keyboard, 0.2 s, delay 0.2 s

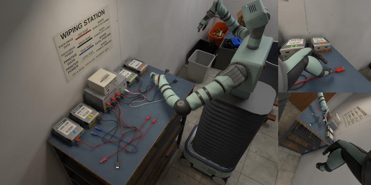R 474 900 1551, -9 98 15, -84 0 -54, 19, tips 12 17 104, 12 61 105, 6 36 62. L 127 1080 1222, 40 67 62, 84 0 -54, 10, tips 13 -24 104, 13 -55 105, 5 -37 62. Base. Camera 1132, 0 71 70, 100 0 0

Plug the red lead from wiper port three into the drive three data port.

L> d9 f6 w15 e2 z5 thumb 0 4 0 index 0 -4 0
